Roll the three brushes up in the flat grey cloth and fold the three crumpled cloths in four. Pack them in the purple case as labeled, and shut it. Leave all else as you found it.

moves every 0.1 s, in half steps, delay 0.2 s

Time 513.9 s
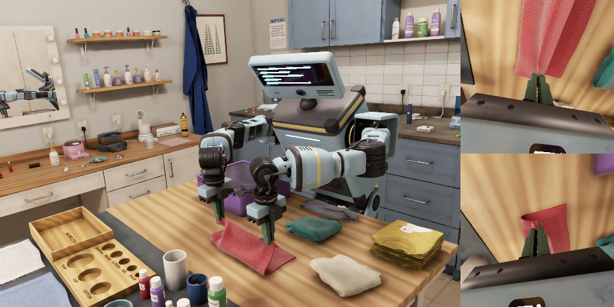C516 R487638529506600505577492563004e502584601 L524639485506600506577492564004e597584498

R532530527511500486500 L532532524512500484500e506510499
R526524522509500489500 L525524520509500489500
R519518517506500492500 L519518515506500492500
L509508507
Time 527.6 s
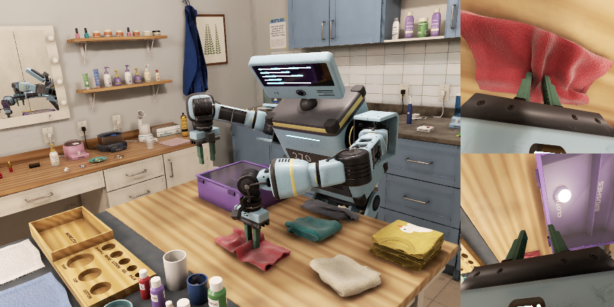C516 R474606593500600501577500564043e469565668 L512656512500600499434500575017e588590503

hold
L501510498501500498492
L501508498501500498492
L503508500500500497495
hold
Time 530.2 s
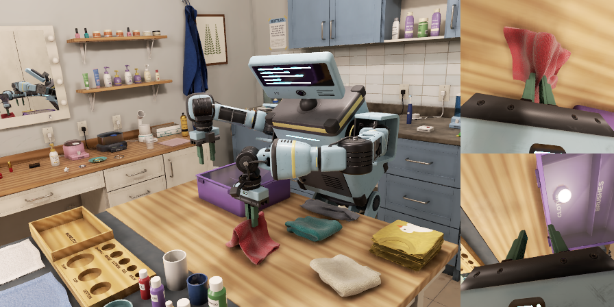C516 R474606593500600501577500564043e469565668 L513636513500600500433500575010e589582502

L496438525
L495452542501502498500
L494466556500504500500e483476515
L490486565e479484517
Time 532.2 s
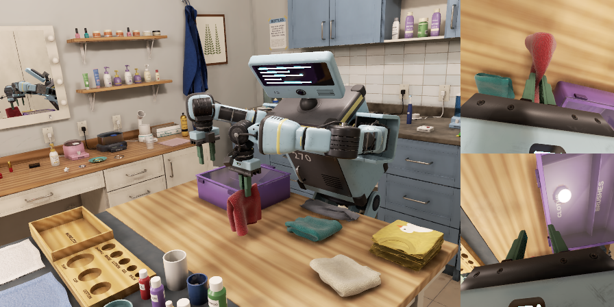C516 R474606593500600501577500564043e469565668 L509621535500600500435500576010e582572509

hold
hold
hold
hold
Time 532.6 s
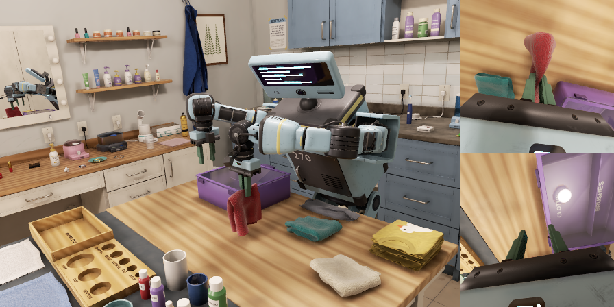C516 R474606593500600501577500564043e469565668 L509621535500600500435500576010e582572509

hold
hold
hold
hold
hold
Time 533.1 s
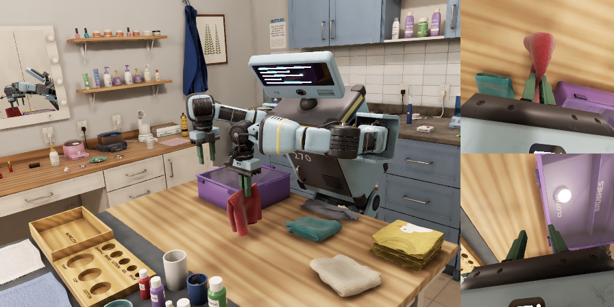C516 R474606593500600501577500564043e469565668 L509621535500600500435500576010e582572509

hold
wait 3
L506502492502502501500
L512508484505502504500
L522514474508500506500
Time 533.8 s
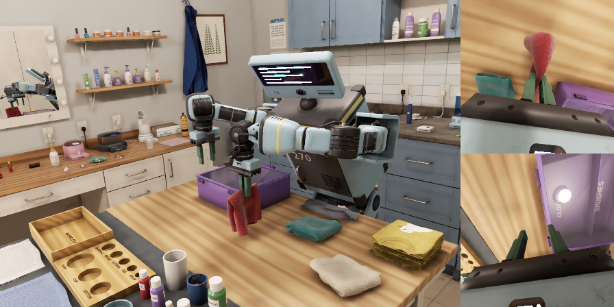C516 R474606593500600501577500564043e469565668 L509621535500600501436500576010e582572509

L529516466510500510500
L530518465510502510500
L530520465511502509500
L529522466511500509500
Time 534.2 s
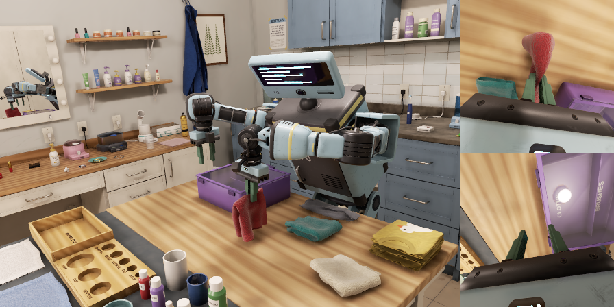C516 R474606593500600501577500564043e469565668 L514624529495600506436492576010e589575503

L529524466511500509500
L529524466509500507500
L529524466509500507500e553518480
L526526467511500509500e551516484
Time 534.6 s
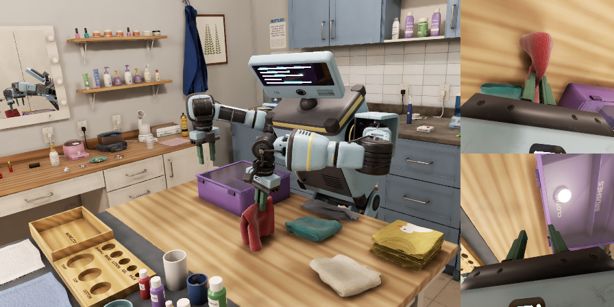C516 R474606593500600501577500564043e469565668 L520629521489598514437482576010e600581497

L526528467511500509500e549524485
L526530470509500507500e547524488
L528534471509500507500
L523528470508500509500
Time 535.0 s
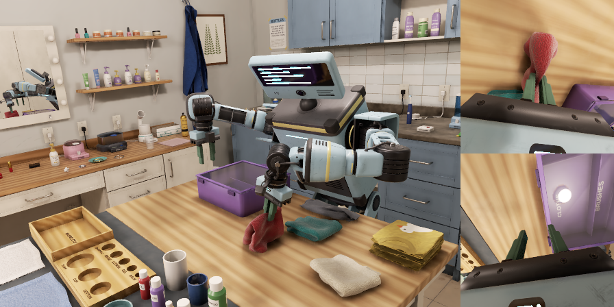C516 R474606593500600501577500564043e469565668 L526635514483596521438473574010e611585493

L525534471509500507500
L525534471509500507500
L523536470508500506500
L523536470506500505500
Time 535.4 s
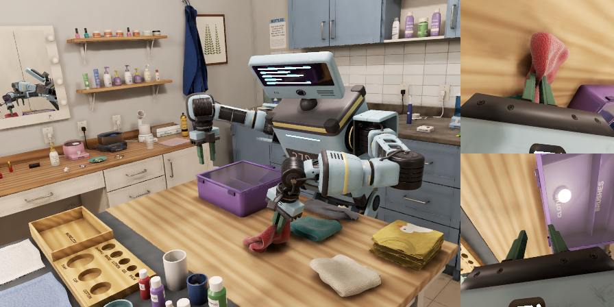C516 R474606593500600501577500564043e469565668 L532642508478594527440465572010e620591492

L522536474
L519530479503500502500
L512520484
L506510492
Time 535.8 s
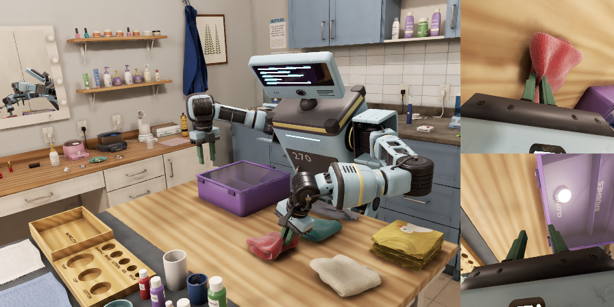C516 R474606593500600501577500564043e469565668 L537650502475592531441461571010e627595491

hold
hold
L500500500
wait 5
L502492497499498502524
L506482495497498500532
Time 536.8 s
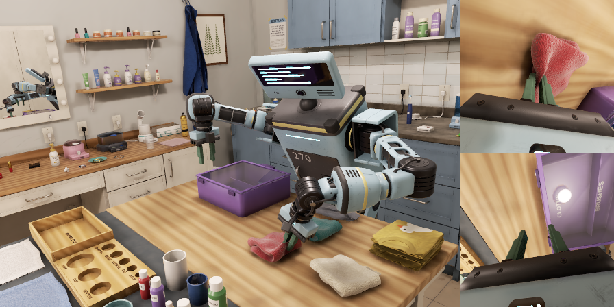C516 R474606593500600501577500564043e469565668 L538652500475592531441460570010e629597491

L509468492494500495500
L512458491490500490513
L510454500487502490500e491466498
L508456509486504489500
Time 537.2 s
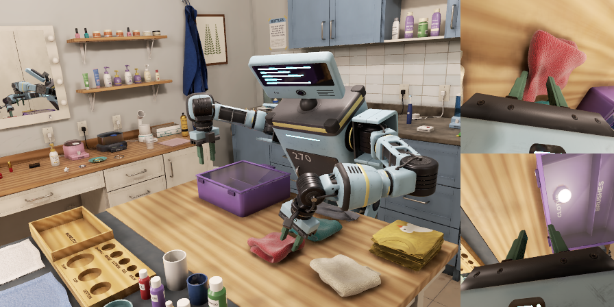C516 R474606593500600501577500564043e469565668 L539648499476593529440462571042e630595491

L507458518486506489500
L505460526486508489500
L504460531484508488500
L504462528484508488500
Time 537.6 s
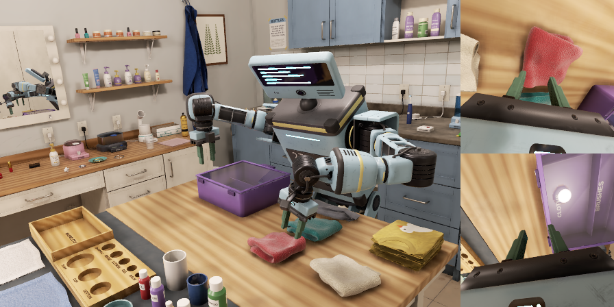C516 R474606593500600501577500564043e469565668 L541638501483597520440474576045e627588491

L502468524489508491500
L502478517492506494500
L501488508
hold
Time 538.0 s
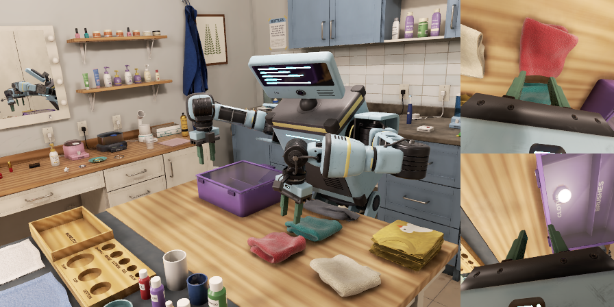C516 R474606593500600501577500564043e469565668 L541630507492599510443487581045e623583491

hold
hold
hold
B496500500
B485499499
